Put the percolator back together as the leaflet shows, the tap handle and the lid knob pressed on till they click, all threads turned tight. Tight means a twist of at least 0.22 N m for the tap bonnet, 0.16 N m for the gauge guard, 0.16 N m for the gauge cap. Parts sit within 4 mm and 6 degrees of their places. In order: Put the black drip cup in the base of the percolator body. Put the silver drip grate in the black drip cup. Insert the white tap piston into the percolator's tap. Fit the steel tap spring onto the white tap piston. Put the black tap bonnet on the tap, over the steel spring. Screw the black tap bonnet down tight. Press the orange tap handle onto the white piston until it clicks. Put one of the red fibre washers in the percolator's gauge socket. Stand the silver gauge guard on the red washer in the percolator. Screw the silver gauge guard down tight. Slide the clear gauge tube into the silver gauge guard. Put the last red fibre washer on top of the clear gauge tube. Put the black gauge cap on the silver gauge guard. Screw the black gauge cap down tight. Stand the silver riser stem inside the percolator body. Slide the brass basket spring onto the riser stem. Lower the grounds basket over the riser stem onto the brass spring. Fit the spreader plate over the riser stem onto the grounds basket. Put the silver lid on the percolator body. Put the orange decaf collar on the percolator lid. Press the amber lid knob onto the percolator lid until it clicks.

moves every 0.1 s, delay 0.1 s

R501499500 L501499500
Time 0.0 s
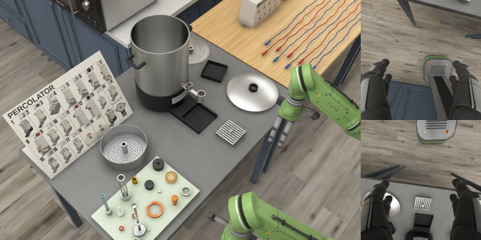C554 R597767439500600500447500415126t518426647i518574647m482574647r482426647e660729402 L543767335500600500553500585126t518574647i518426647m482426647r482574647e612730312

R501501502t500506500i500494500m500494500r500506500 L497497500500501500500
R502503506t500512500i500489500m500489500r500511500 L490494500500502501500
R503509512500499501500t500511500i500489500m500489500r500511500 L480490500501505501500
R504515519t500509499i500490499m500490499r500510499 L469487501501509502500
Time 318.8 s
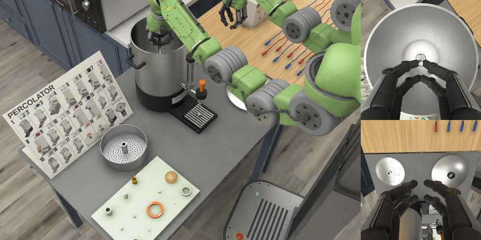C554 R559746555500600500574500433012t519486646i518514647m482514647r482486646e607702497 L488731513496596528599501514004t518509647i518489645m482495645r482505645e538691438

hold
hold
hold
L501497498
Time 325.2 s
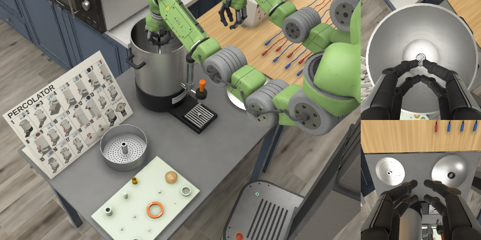C554 R559746555500600500574500433012t519486646i518514647m482514647r482486646e608702497 L487730512496596528599500514004t519509646i518489646m482495645r482505645e538691438

Li499520490
L501499498500500500500i499520490
L501499498i499520490
Li499520491
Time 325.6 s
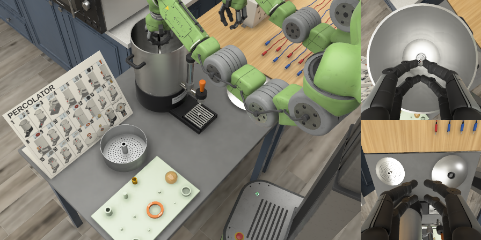C554 R559746555500600500574500433012t519486646i518514647m482514647r482486646e608702497 L487730512496596527599500514004t519509646i518489646m482495645r482505645e538690438

hold
hold
hold
hold
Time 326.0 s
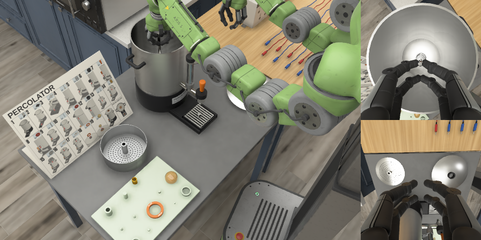C554 R559746555500600500574500433012t519486646i518514647m482514647r482486646e608702497 L487730512496596527599500514004t519509646i518489646m482495645r482505645e538690438

L502500497
L503501496
L503503496
L502504496
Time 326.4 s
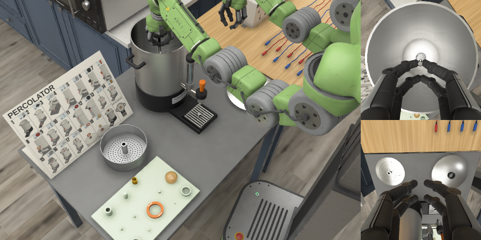C554 R559746555500600500574500433012t519486646i518514647m482514647r482486646e608702497 L488731512496596527599500514004t519509646i518489646m482495645r482505645e538691438

L501504497
L501506497
L501509498
L500499498500500500500
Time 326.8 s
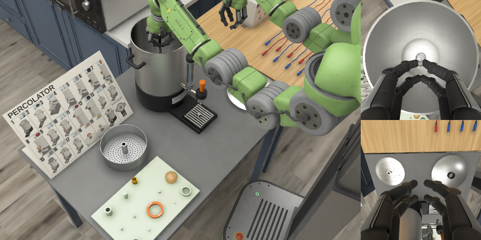C554 R559746555500600500574500433012t519486646i518514647m482514647r482486646e608702497 L488731512496596528599500514004t519508646i518489646m482495645r482505645e539692437

hold
hold
hold
hold
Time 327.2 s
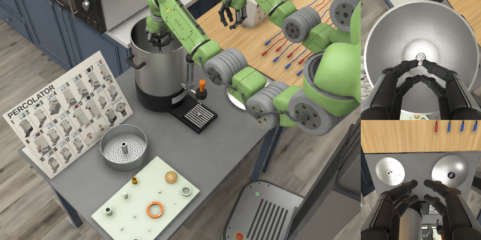C554 R559746555500600500574500433012t519486646i518514647m482514647r482486646e607702497 L488731512496596528599500514004t519508646i518488646m482495645r482505645e539692437

hold
L502497497499500500500
L501495498
hold
